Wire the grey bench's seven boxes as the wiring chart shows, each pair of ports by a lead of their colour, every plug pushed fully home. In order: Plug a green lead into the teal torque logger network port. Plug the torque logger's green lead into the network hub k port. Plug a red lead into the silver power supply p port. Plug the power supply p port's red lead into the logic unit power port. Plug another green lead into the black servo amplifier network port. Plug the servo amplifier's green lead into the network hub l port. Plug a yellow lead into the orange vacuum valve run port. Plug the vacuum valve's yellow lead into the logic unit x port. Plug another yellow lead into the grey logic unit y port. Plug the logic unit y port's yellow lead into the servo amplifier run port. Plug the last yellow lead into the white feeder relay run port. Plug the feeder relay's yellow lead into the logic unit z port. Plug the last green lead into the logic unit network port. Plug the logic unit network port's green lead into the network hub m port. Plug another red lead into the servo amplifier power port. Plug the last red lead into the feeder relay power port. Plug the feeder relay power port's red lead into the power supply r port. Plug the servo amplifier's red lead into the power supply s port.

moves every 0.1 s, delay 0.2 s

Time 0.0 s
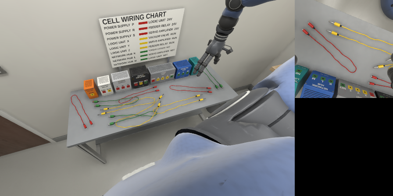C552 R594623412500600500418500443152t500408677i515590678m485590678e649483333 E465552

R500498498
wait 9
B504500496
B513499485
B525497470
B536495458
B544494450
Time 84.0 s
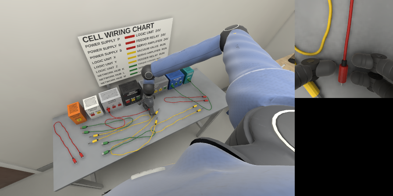C551 R502704386500600500457500590022t500477658i515521659m485521659e597568392 E474552

R499498498i500502501
R499496498t500504501i500497501m500497501
R499496499t500505500i500496500m500495500
Rt500505500i500495500m500495500
Rt500504500i500495500m500495500
Rt500503500i500495500m500495500
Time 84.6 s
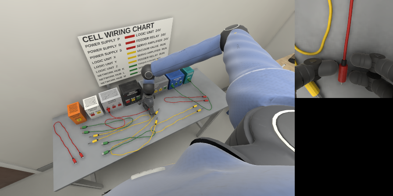C551 R502703386500600500456500590015t500481659i515518660m485518660e597568392 E474552

Rt500503500i500495500m500495500
Rt500499500i500495500m500495500
Ri500495500m500501500
Ri500494499
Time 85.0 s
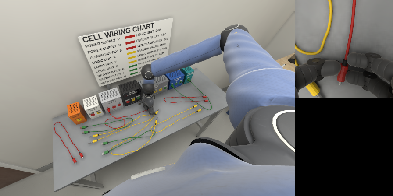C551 R502703386500600500456500590007t500484659i515513660m485513661e597568392 E474552

Ri500494499
Rt500503499i500498499m500497499
Rt500505498m500495499
Ri500499499
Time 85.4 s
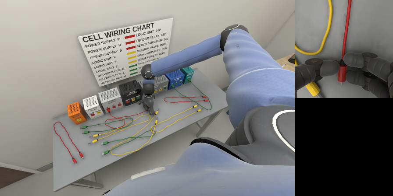C551 R502703386500600500456500590007t500482659i515508660m485514660e597567392 E474552

Ri500498498
R500497499t500504498i500497498
R500489499m500496498
R499481499
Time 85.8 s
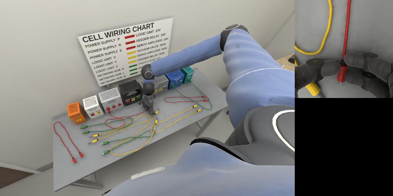C551 R502703386500600500456500590005t500483659i515510660m485512661e597567392 E474552

R500476499t500504498i500496498
R500476498t500505498m500496498
R500485498500500499500
R500495499e499496501
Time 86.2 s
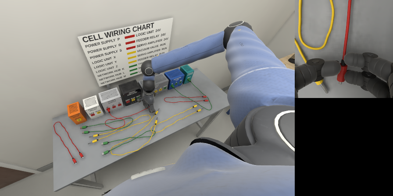C551 R502695386500600500456500590004t500484659i515509660m485512661e599564391 E474552

Rt500506497i500495497m500494497e498497501
hold
Rt500507496i500494497
hold
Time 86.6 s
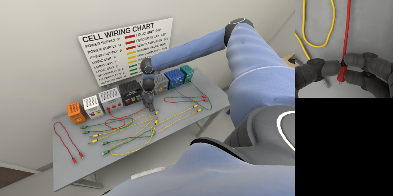C551 R502692386501600500456500590004t500484659i515509660m485512660e599561392 E474552

Rt500508495i500493496m500493496
R500492500500496500500
R501480502500489500500t500509495i500492496m500492496
R502475504500479500500
R503479505500467500500t500510495m500491496e508486498
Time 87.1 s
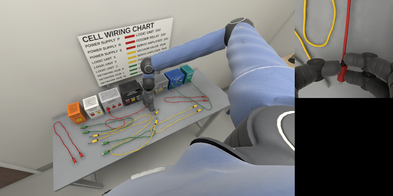C551 R502691386501600500454500589004t500484659i515509660m485512660e599561392 E474552

R503486506500460500500t500511494i500491495m500491495e504486499
R502492506500457500500m500490495e504491499
R502496507500456500500t500512493i500490494e503494499
R503499507500456500500m500489494e504494499
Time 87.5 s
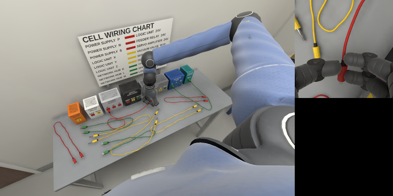C551 R503683389500600500419500559003t500485659i515509660m485512661e601554391 E474552

R504501506500456500500
R503502506500456500500t500513493i500489494
R502507508500461500500
R499515512500471500500t500514491i500488493m500488493e495503502
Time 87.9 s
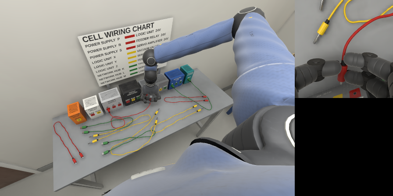C551 R505683392500600500400500495003t500485659i515509660m485512661e602551391 E474552

R496518514500482500500e490503504
R494514512t500515491i500487493m500487493
R496508507i500487492m500486492
R498501502i500488493m500487493
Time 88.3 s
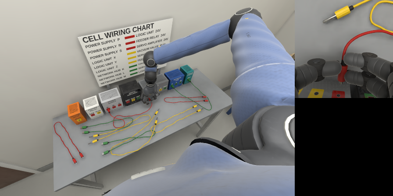C551 R505689398500600500413500451003t500485659i515509661m485512661e599552392 E474552

hold
hold
hold
R500499499500499500500
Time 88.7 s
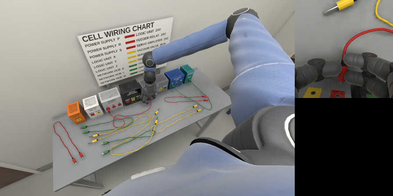C551 R504691400500600500413500450003t500485659i515508661m485512661e598553393 E474552

R499499502500500500500
R497498506
R495498509500502500500
R495499510500502500500
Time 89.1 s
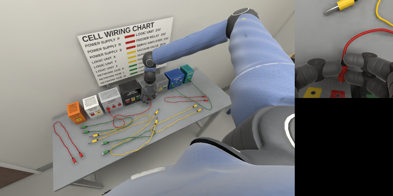C551 R504691401500600500413500450003t500485659i515508661m485512661e598553393 E474552

R496499508500502500500
R497498505
R497498503
R497499503
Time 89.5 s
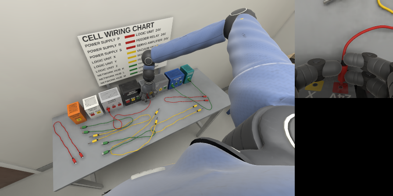C551 R502691405500600499412500453003t500485659i515508661m485512661e596553393 E474552

R498499503
R498498503
R497498505t500516490i500486492m500485492
R496498506t500518488i500485490m500483490
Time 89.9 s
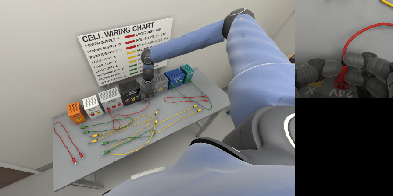C551 R501691407500600499412500453003t500485659i515508661m485512661e595553394 E474552

R496498507t500520486i500483489m500482489
R495498507
R496497506
Rt500520487
